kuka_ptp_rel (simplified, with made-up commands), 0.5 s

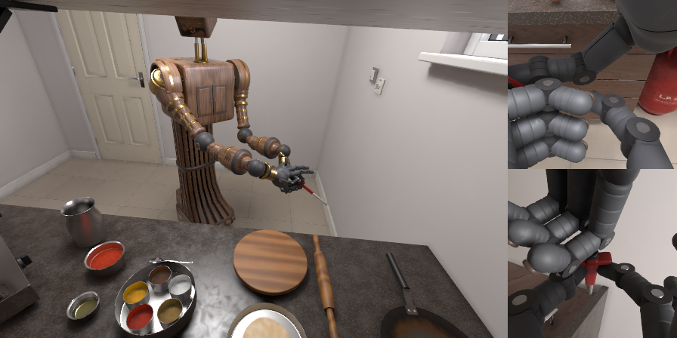R joints 41 -13 53 -132 58 104, 767 79 74, 46 79 -41, 8 43 90, 7, tips 0 -14 145, 23 77 145, 0 11 147, -23 77 145. L joints 20 -8 81 38 -52 31, 722 40 30, 69 -58 -43, -68 -72 -12, 0, tips 0 0 145, 23 -10 107, 0 -11 108, -23 -11 108. Torso joints 731. Camera 1276 -673 660, -64 58 -51, 65 76 5

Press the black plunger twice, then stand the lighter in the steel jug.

R: PTP_REL {A1 0.05, A2 0.08, A3 -0.10, A4 0.09, A5 -0.04, A6 -0.03}
R: GRIP(0.0)
R: SET_thumb({thumb_x 0.0, thumb_y 5.1, thumb_z -4.0})
R: SET_middle({middle_x 0.0, middle_y -5.9, middle_z -6.6})
L: PTP_REL {A1 0.56, A2 -0.23, A3 -0.94, A4 -0.07, A5 0.33, A6 -0.21}
L: SET_index({index_x 0.0, index_y -1.0, index_z 0.0})
